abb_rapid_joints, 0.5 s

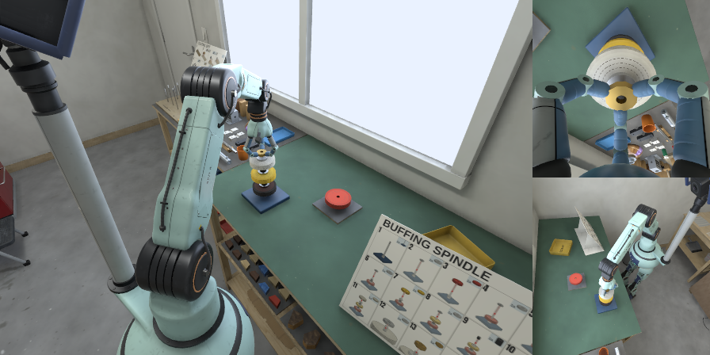R joints -25 35 78 -2 63 -73, 531 244 218, 0 0 -100, -15 99 0, 31, tips 0 -24 132, 21 11 132, -20 11 132. Torso joints 318. Base. Camera -147 -400 824, 58 54 -61, 64 -76 -6
MoveAbsJ [-24.9,35.3,77.7,-2.0,63.2,-73.1], vmax, fine, tool0;
g_MoveTo 30.7;
Set_thumb [0.0,-23.8,131.9];
Set_index [20.6,11.1,132.2];
Set_middle [-20.3,10.5,132.2];
Set_torso [317.9];
Set_base [0.0,0.0,0.0];

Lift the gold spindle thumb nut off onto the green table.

MoveAbsJ [-25.0,35.0,77.7,-2.2,63.4,-135.1], vmax, fine, tool0;
g_MoveTo 15.9;
Set_thumb [0.0,-15.3,126.9];
Set_index [7.5,3.0,122.9];
Set_middle [-7.0,5.5,125.1];
Set_base [-0.1,0.2,0.0];
